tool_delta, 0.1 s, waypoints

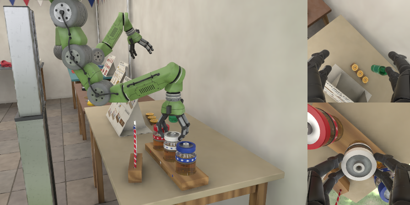R 74 408 1031, 0 100 0, 89 0 -46, 58, tips 19 -36 146, 18 37 146, -18 38 146, -18 -37 146. L -76 128 1792, 44 85 29, 83 -26 -49, 119, tips 18 68 147, 18 -68 147, -18 -68 147, -18 68 147. Base. Camera 543, 0 25 97, 100 1 0

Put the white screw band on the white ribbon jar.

R500500501500500499501t500500500i500500500m500500500r500500500 L500500500500500500482t500491500i500511500m500511500r500489500 B500500500
